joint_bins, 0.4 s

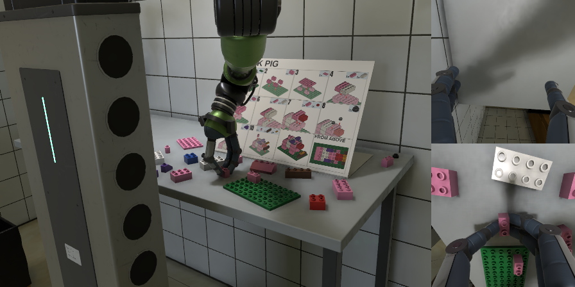R joints -38 -8 76 28 -96 44, 241 -29 763, 0 0 -100, 99 -17 0, 9, tips 0 -12 144, 12 15 147, -12 14 147. L joints 41 32 53 -28 -115 -46, 443 594 942, 0 0 -100, -100 0 0, 126, tips 0 75 145, 12 -74 147, -12 -74 147. Torso joints 786. Base. Camera -496 -613 1138, 74 60 -31, 62 -78 -6

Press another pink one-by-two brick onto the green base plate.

131 111 161 126 116 135 0 128 128 128 128 128 128 128 128 128 128 128 129 128 128 128 255 128 128 128 128 128 128 128 128 128 128 128 128 128
